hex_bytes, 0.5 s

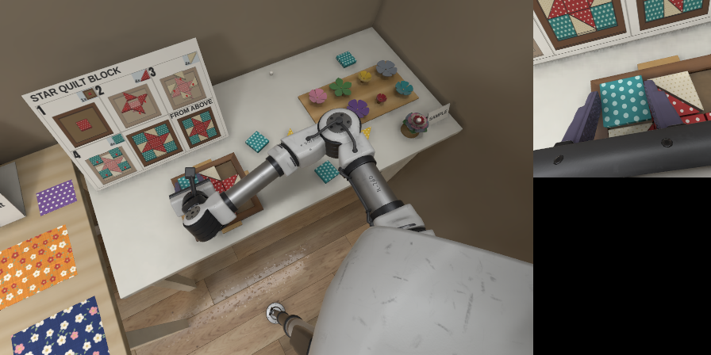R -198 774 314, -34 64 69, 89 -1 45, 53. Base. Camera 814, 3 92 39, 100 -3 0

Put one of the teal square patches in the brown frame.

7C281281480080080061C800800800
